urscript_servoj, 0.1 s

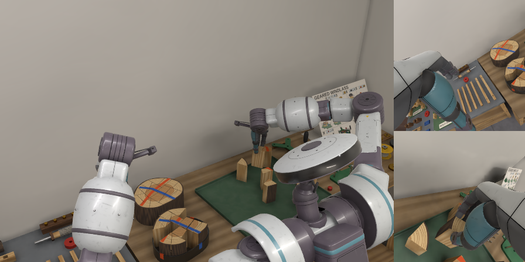R joints 140 51 -122 103 64 -82 106, 787 -364 188, 2 -2 -100, 61 -79 3, 33, tips 22 30 153, 30 83 154, 6 84 154. L joints 107 94 -31 122 100 -100 31, 434 476 516, 0 0 -100, -100 0 0, 119, tips 21 14 152, 30 -130 154, 6 -130 154. Torso joints 460. Base. Camera -607 812 1368, 73 -44 -52, -52 -85 -1
servoj([2.4351, 0.8842, -2.1379, 1.7903, 1.1152, -1.4388, 1.8512]) # right
rq_move(185) # right
set_thumb([0.022, 0.030, 0.153]) # right
set_index([0.030, 0.083, 0.154]) # right
set_middle([0.006, 0.084, 0.154]) # right
servoj([1.8665, 1.6365, -0.5377, 2.1357, 1.7445, -1.7526, 0.5399]) # left
rq_move(0) # left
set_thumb([0.021, 0.014, 0.152]) # left
set_index([0.030, -0.130, 0.154]) # left
set_middle([0.006, -0.130, 0.154]) # left
set_torso([0.460])
set_base([0.000, 0.000, 0.0000])

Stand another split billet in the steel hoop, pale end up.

servoj([2.4872, 0.9094, -2.1202, 1.8152, 1.1297, -1.4180, 1.7249]) # right
rq_move(216) # right
set_thumb([0.023, 0.047, 0.149]) # right
set_index([0.030, 0.073, 0.151]) # right
set_middle([0.006, 0.077, 0.152]) # right
servoj([1.8669, 1.6315, -0.5357, 2.1359, 1.7421, -1.7572, 0.5427]) # left
set_base([0.000, 0.000, 0.0003])
